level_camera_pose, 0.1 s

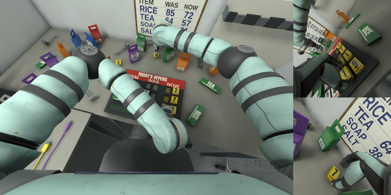R 59 465 538, 0 100 0, 9 0 100, 47, tips 13 8 105, 18 68 105, 4 69 105. L 70 469 139, -13 99 4, -25 0 -97, 32, tips 12 -16 104, 17 -61 105, 3 -61 106. Base. Head 0 54. Camera 503, 0 89 45, 100 0 0
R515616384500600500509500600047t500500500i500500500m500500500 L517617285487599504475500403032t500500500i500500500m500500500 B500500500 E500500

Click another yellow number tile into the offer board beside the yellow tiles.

R515621384500600500508500600039t500504500i500495500m500495500 L518619285487599504475500403018t502478494i500514497m500509498
